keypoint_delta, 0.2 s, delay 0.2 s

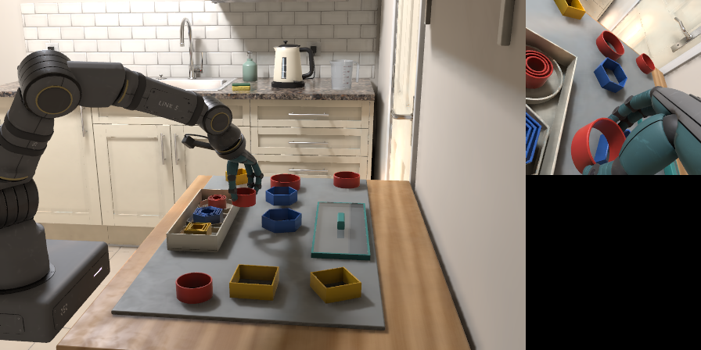R -47 398 1212, 1 100 -1, 60 0 80, 48, tips 12 9 104, 18 69 105, 4 69 106. Base. Camera 487, 0 28 96, 100 1 0

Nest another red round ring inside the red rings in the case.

R441500591508500514491499490t502509500i499495500m500498500
